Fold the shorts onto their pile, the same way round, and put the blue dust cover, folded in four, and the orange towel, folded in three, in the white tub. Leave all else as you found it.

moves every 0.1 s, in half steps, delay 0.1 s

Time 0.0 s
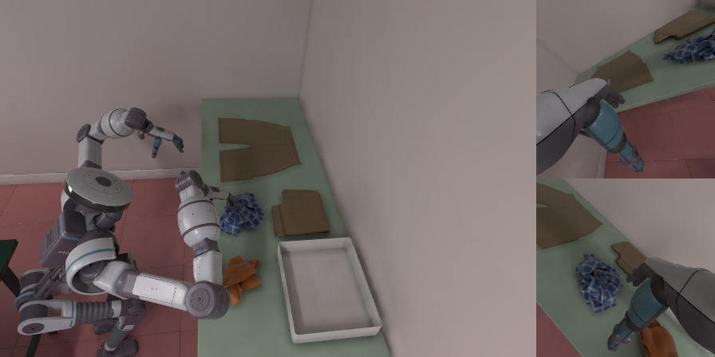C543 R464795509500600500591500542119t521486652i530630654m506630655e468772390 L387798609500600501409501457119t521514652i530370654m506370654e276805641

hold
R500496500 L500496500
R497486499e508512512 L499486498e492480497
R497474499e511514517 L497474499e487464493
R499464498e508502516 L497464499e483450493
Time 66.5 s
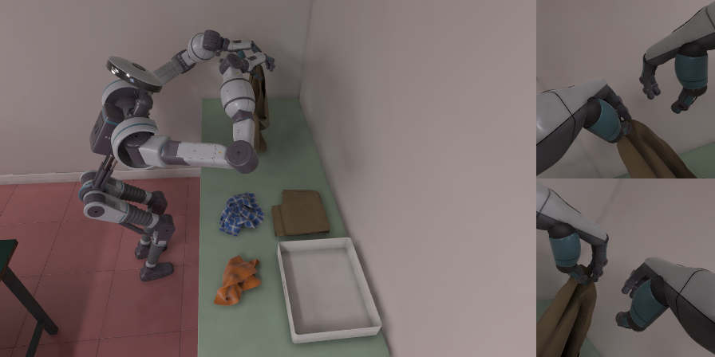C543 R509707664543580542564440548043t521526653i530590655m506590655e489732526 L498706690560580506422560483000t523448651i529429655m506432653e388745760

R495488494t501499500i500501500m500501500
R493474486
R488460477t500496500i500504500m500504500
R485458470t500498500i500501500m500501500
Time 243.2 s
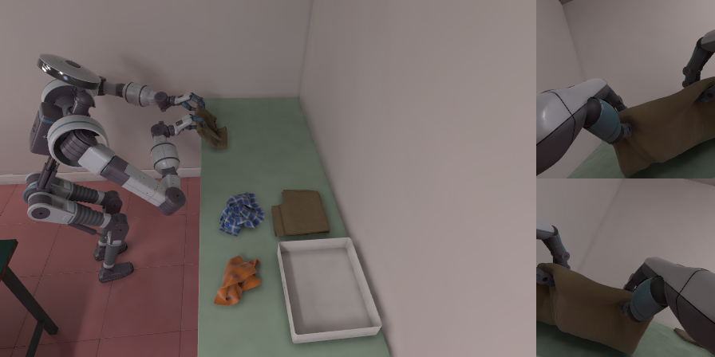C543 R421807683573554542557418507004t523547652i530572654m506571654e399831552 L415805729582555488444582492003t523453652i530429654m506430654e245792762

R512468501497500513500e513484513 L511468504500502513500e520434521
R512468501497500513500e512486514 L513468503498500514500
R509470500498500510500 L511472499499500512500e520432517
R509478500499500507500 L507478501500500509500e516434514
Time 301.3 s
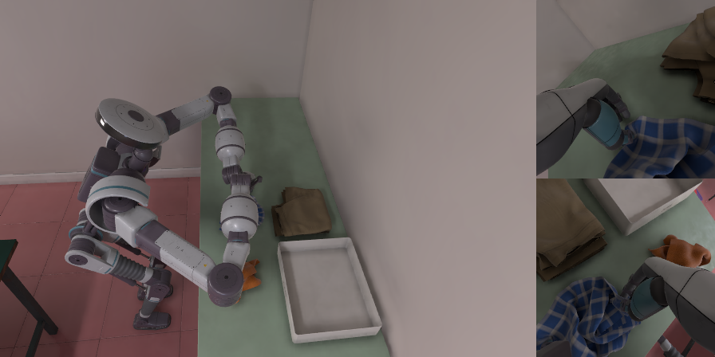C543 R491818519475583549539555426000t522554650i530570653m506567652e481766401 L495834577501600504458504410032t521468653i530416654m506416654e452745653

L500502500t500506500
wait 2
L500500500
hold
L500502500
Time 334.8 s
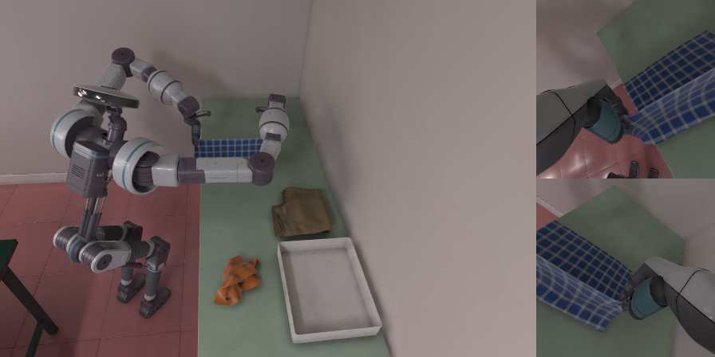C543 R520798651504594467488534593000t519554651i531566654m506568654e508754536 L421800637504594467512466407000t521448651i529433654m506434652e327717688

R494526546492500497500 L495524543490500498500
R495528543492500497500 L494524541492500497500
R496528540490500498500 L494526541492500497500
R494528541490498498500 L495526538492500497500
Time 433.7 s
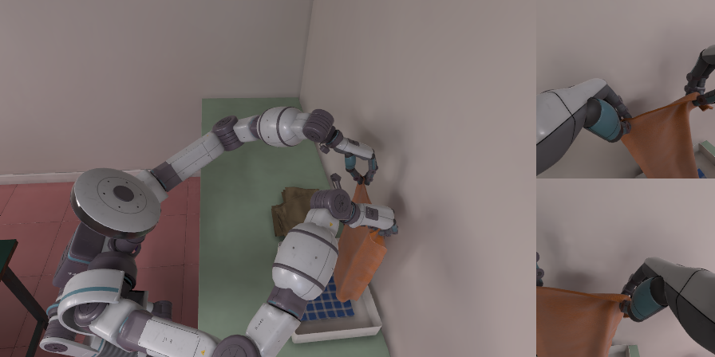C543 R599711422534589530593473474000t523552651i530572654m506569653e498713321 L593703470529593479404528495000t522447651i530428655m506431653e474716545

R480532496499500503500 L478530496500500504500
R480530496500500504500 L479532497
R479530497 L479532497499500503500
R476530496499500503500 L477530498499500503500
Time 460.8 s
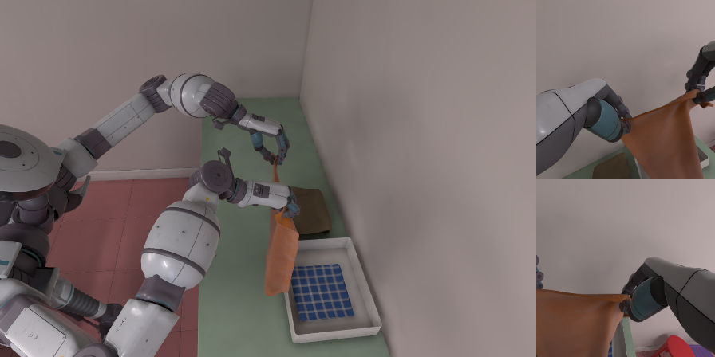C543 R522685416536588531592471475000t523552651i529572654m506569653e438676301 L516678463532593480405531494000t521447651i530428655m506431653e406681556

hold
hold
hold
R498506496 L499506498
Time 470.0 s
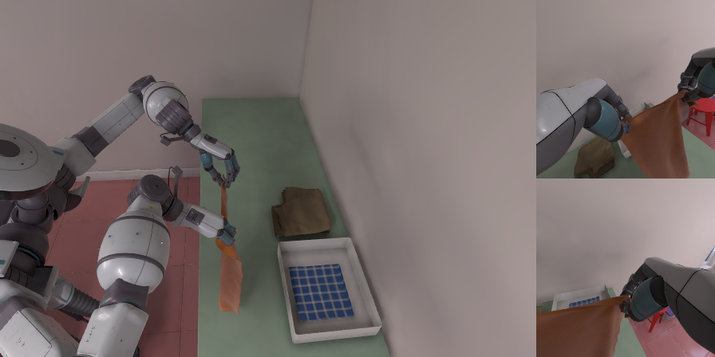C543 R482706407538589526582481446000t522552651i529572654m506569653e433674294 L476697455520595475403523509000t522447651i530428655m506431654e390690569

hold
hold
hold
hold
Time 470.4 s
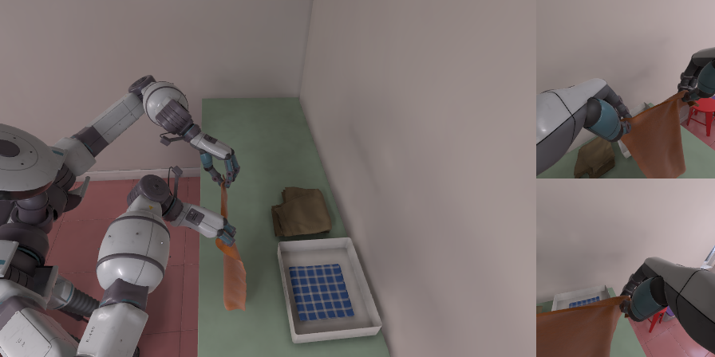C543 R482706407538589526582481446000t522552651i529572654m506569653e433674294 L476697455520595475403523509000t522447651i530428655m506431654e390690569

hold
hold
hold
hold
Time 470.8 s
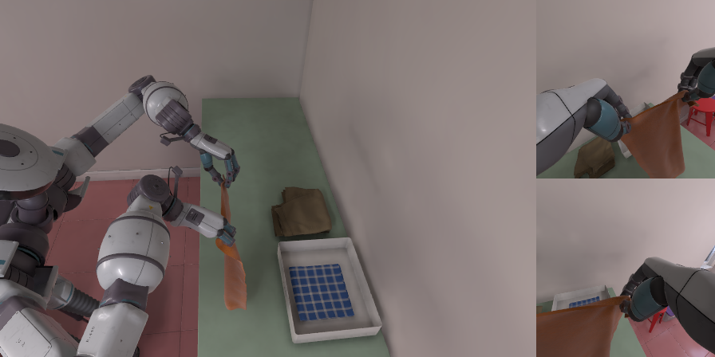C543 R482706407538589526582481446000t522552651i529572654m506569653e433674294 L476697455520595475403523509000t522447651i530428655m506431654e390690569

hold
hold
hold
hold
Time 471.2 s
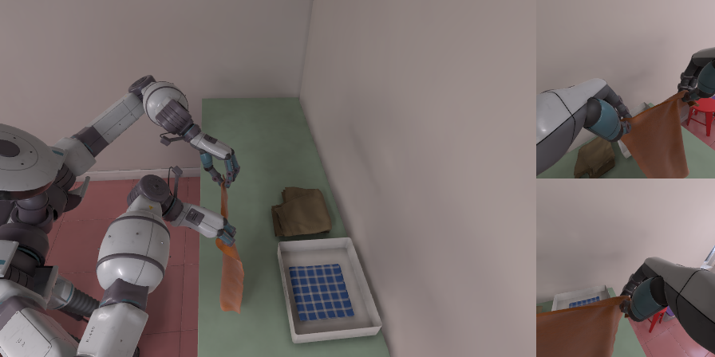C543 R482706407538589526582481446000t522552651i529572654m506569653e433674294 L476697455520595475403523509000t522447651i530428655m506431654e390690569

hold
hold
hold
hold
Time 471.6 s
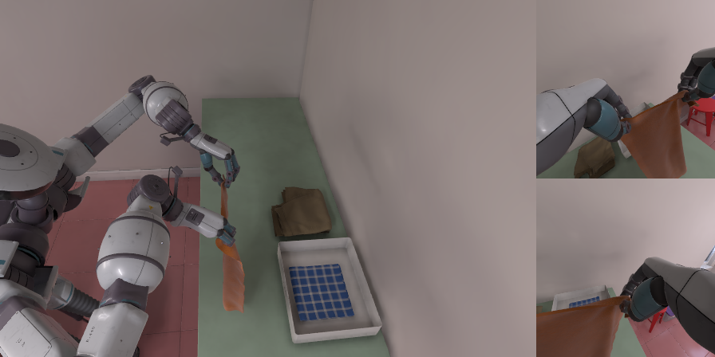C543 R482706407538589526582481446000t522552651i529572654m506569653e433674294 L476697455520595475403523509000t522447651i530428655m506431654e390690569

hold
hold
R510500497 L510500497
R521500496 L521500496
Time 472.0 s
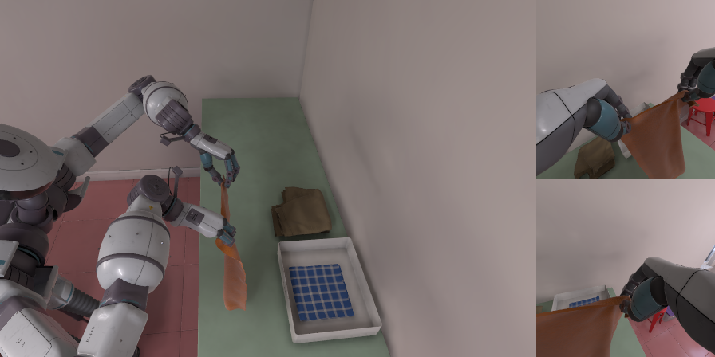C543 R482706407538589526582481446000t522552651i529572654m506569653e433674294 L477697455521595475403523509000t522447651i530428655m506431654e390690569

R530500494 L530502494502500499500
R538502492e498504496 L538502492e519494488
R541502493e499504498 L544502494
R543500496e502506499 L543502496
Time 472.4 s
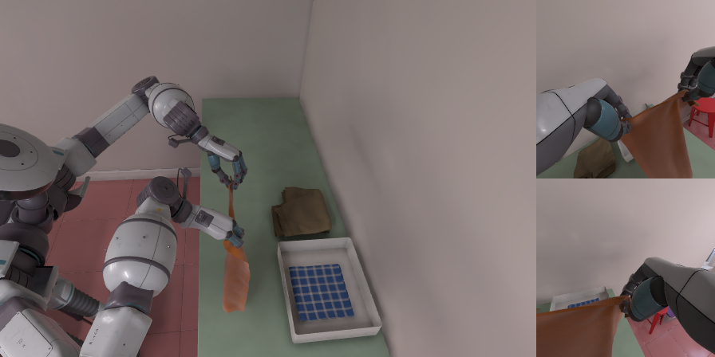C543 R489707406537589526582482446000t522552651i529572654m506569653e433675294 L484697454521595475403523509000t522447651i530428655m506431654e393689567

R539500498 L539504498
R536502500 L536506500
R530502501 L530506501
R522504500 L523506502501500497500
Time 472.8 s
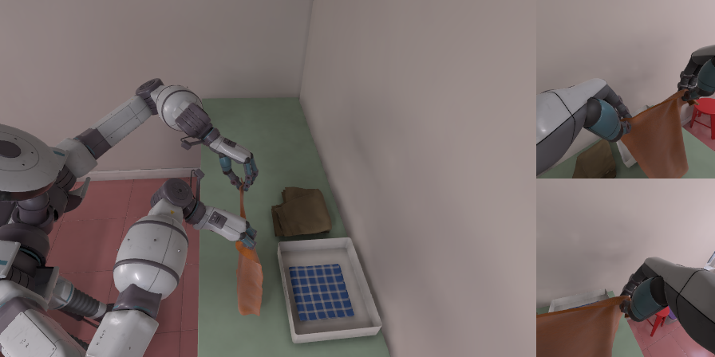C543 R497707406537589526582482446000t522552651i529572654m506569653e434677294 L492698453520595475403523509000t522447651i530428655m506431654e398690564

R516504501 L516506501
R512504501 L512510501
R505510502 L505514502
R500516504 L501520506e492504506
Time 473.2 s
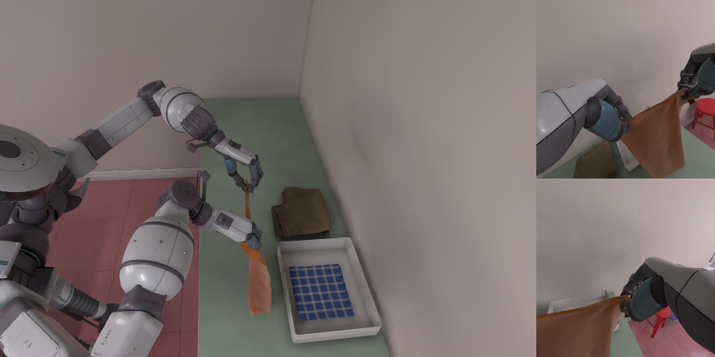C543 R500708406537589526582482446000t522552651i529572654m506569653e435678295 L496700453521595476403524509000t522447651i530428655m506431654e400691563

R498526510 L499528512
R496532515 L496532515
R497534517e512506514 L496532518
R498524519 L496522520
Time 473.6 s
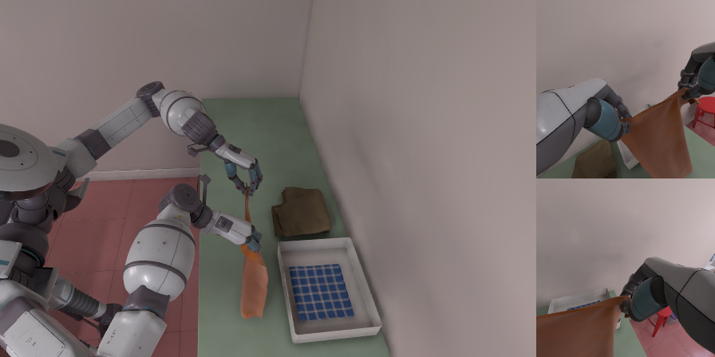C543 R500714408537589526582481446000t522552651i529572654m506569653e437680296 L495706456521595476403524509000t522447651i530428655m506431654e398693565

R493516521501500502500 L495516521
R488510521 L490512521499500503500
R485508523499500503500 L485508523
R481508525 L481506525
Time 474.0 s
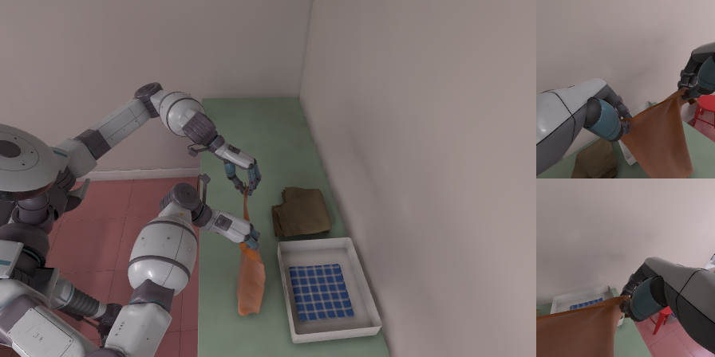C543 R499717413537589526582482445000t522552651i529572654m506569653e439680299 L494710460520595475403523509000t522447651i530428655m506431654e394696568

R478508527 L478506527501500502500
R478506527499502503500 L476506528e467498519
R476506528 L476506528499500503500
R473504527e511486526 L474504529
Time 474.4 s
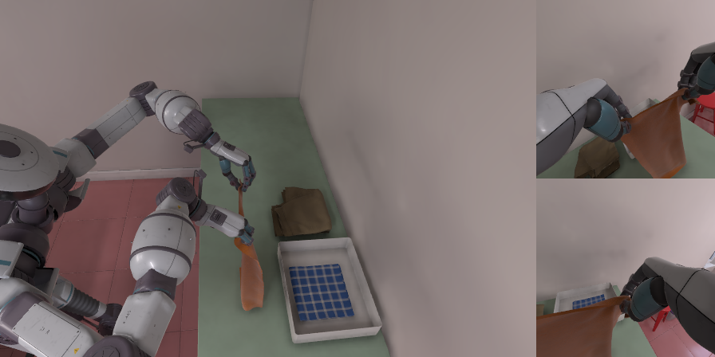C543 R494719418536590526582483445000t522552651i529572654m506569653e442680305 L489711466520595476403522509000t522447651i530428655m506431654e388697572

R473506527 L475506526499500503500
R477504525499500503500 L475504526
R479506524 L476504523501500502500
R476508523500500504500 L477508525500500504500
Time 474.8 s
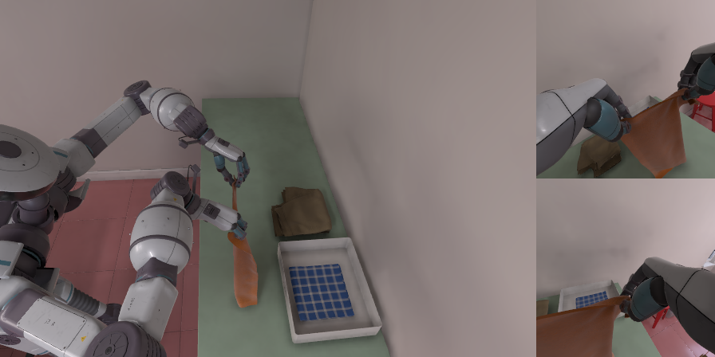C543 R488720424535590525582484445000t522552651i529572654m506569653e445678311 L483712472519595475403521509000t522447651i530428655m506431654e381699576

R476508523 L477508525
R475506526499500503500 L477506525499500503500
R476506528500500504500e509486531 L475506526500500504500e466498513
R474506529e503470528 L474506529
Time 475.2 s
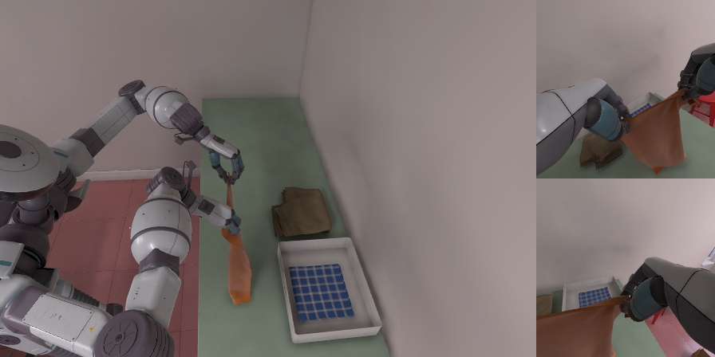C543 R483722430533591525582486445000t522552651i529572654m506569653e447677316 L478714477516595475402519509000t522447651i530428655m506431654e374701579

R474504524499500503500e497460526 L475504526499500503500
R473508522e500470527 L473508522
R474504520499500503500e503482523 L474506520500500504500e469510513
R474512515500500504500e506498521 L473512518
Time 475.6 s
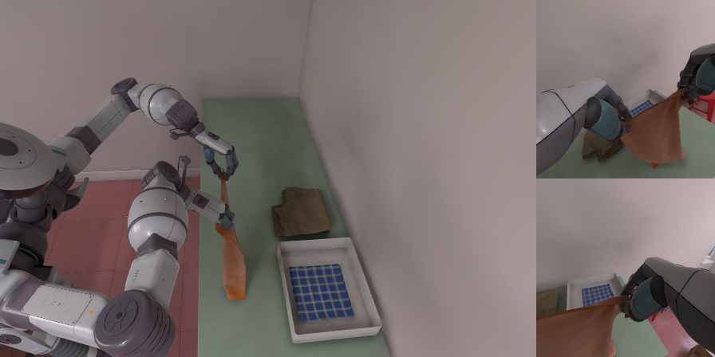C543 R477723435531592525583487445000t522552651i529572654m506569653e448670323 L473715482515596475402517508000t522447651i530428655m506431654e366700582

R477510512500500504500e502490513 L477510512500500504500
R477502507500500504500e493474513 L477502507499502503500
R474508502498500505500e493474504 L474508502498502505500
R474516497499500507500e495486503 L473514500499500507500
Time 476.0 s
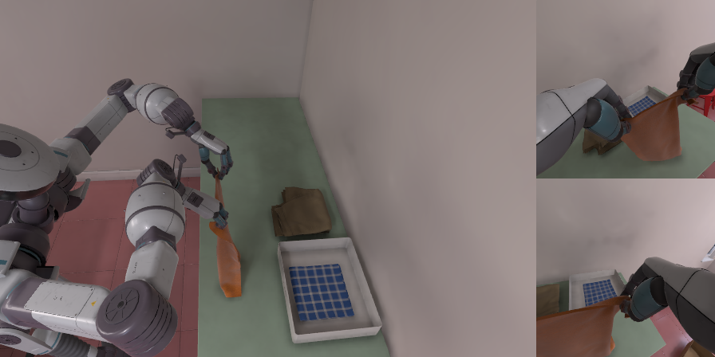C543 R472725437528593525583490445000t522552651i529572654m506569653e448667326 L467717485511596474401514509000t522447651i530428655m506431654e361702584

R477510498499500507500e495486503 L479512497500500509500
R478522496498500510500 L478522496499500512500
R479520497498500510500 L478520496498500510500
R478520496499500512500 L479520497500500509500
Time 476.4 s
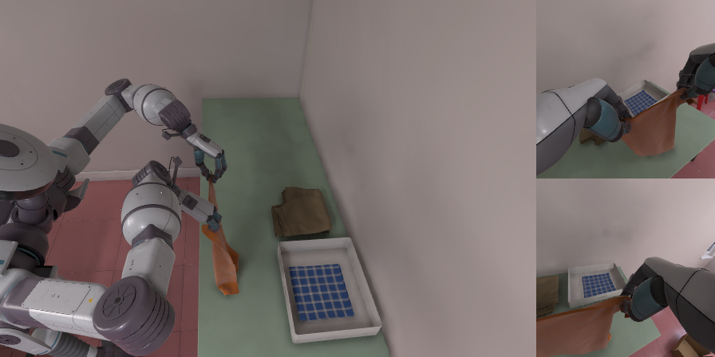C543 R466729437523594524583494445000t522551651i529572654m506569653e447666327 L462721484505596474401508509000t522447651i530428655m506431654e359703584

R477520498498500510500 L477520498500500509500
R479518497499500507500 L477518498499500507500
R483514497499500507500 L484514499498500505500
R489510496 L488510499498500505500
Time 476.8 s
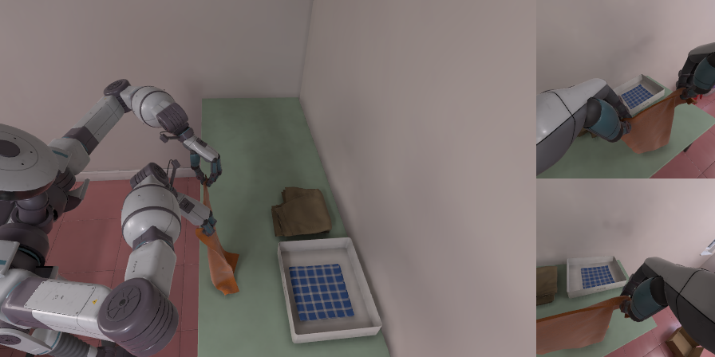C543 R461733436516596523584499445000t522551651i529572654m506569653e448668328 L457725484500596473400502508000t522447651i530428655m506431654e357704585

R496506500
hold
R500500500
L500500500
